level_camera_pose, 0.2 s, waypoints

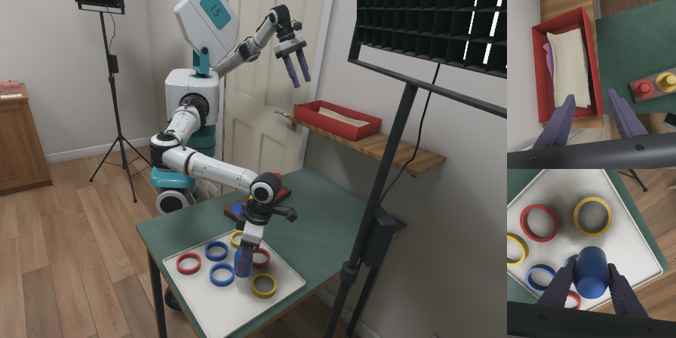R 17 619 584, -16 99 2, -14 0 -99, 51. L 215 233 1188, 46 88 -14, -73 28 -63, 55. Base. Camera 723, 4 48 88, 100 -8 0
R504655396484599502486500401051 L554558547546588486427528437055 B500500500

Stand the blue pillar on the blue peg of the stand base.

R504653408483599503486500401042
